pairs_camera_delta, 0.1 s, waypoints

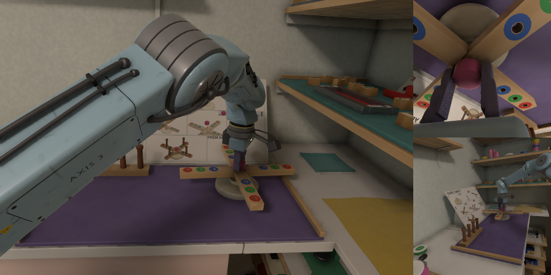R 82 74 708, -4 92 38, -40 33 -85, 33. Camera 418, 5 -93 -38

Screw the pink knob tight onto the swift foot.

position x=+0 y=+0 z=-1 rotation rx=+0.0 ry=+0.6 rz=+0.2 grip=-5
